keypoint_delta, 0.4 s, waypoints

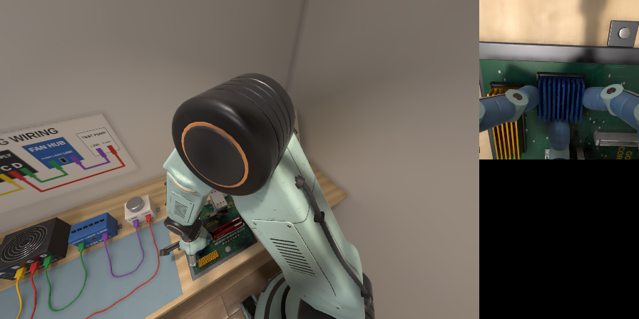R -156 662 191, -2 100 -1, -1 1 100, 32, tips 0 -26 146, 23 17 145, -14 8 144. Base. Camera 697, 0 70 71, 100 0 0

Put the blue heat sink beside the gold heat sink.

R499499500501500477500501523t500491500i507502501m485509502 B500500500
